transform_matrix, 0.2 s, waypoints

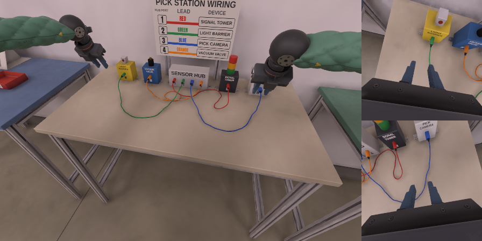R 650 -352 1035, 42 -14 -90, -31 -95 0, 32. L 962 314 1016, 42 -12 -90, -29 -96 0, 32. Camera 145 -8 1384, 72 -6 -69, -9 -100 0
right matrix: 0.853 -0.311 0.419 0.650 -0.280 -0.950 -0.136 -0.352 0.440 -0.001 -0.898 1.035; gripper: 0.032
left matrix: 0.860 -0.292 0.418 0.962 -0.264 -0.956 -0.123 0.314 0.436 -0.004 -0.900 1.016; gripper: 0.032

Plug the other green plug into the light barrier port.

right matrix: 0.854 -0.311 0.418 0.650 -0.279 -0.950 -0.136 -0.352 0.439 -0.001 -0.898 1.035
left matrix: 0.863 -0.293 0.411 0.934 -0.265 -0.956 -0.125 0.339 0.430 -0.001 -0.903 1.044
